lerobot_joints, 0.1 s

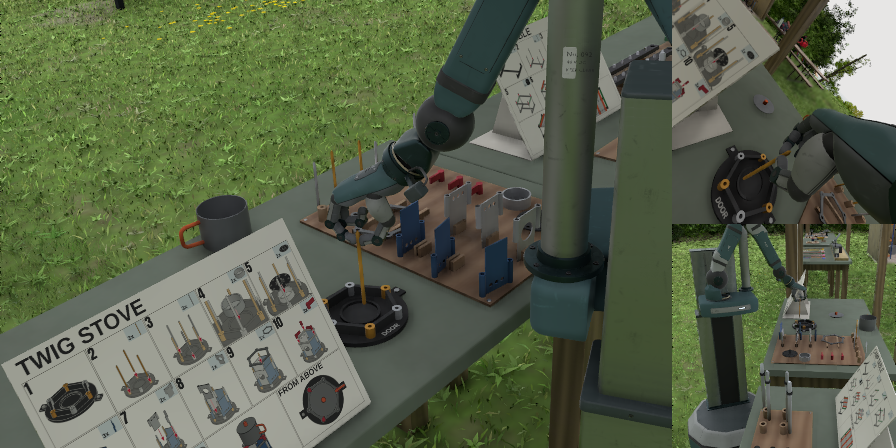R joints -90 20 133 -15 1, 41 478 144, -1 10 -100, 1 100 10, 0, tips 18 36 106, 20 53 107, 6 44 66. Torso joints 655. Base. Camera -865 66 737, 78 38 -49, 39 -92 -10
{"j1.pos": -90.4, "j2.pos": 19.8, "j3.pos": 133.1, "j4.pos": -15.5, "j5.pos": 1.0, "grip.pos": 0, "thumb_x.pos": 17.8, "thumb_y.pos": 36.3, "thumb_z.pos": 106.0, "index_x.pos": 19.7, "index_y.pos": 52.9, "index_z.pos": 107.4, "middle_x.pos": 6.5, "middle_y.pos": 43.7, "middle_z.pos": 66.1, "t1.pos": 654.9, "forward.pos": 0.0, "left.pos": 0.0, "turn_left.pos": 0.0}

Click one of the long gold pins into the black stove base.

{"j1.pos": -92.7, "j2.pos": 19.7, "j3.pos": 133.3, "j4.pos": -15.5, "j5.pos": 1.5, "grip.pos": 0, "thumb_x.pos": 18.3, "thumb_y.pos": 39.0, "thumb_z.pos": 104.9, "index_x.pos": 19.4, "index_y.pos": 50.8, "index_z.pos": 106.1, "middle_x.pos": 6.4, "middle_y.pos": 43.7, "middle_z.pos": 66.5, "t1.pos": 654.9, "forward.pos": 0.1, "left.pos": 0.0, "turn_left.pos": 0.0}
